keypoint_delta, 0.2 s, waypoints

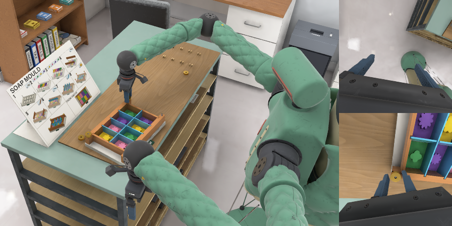R -136 1202 1386, 0 100 0, -19 0 -98, 35. L -43 1026 700, 0 100 0, 32 0 95, 110. Base. Camera 1289, 3 68 73, 100 -5 0

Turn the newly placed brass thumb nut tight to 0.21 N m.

R500500499473501499527501502 L500499500500501500500501500 B500500500
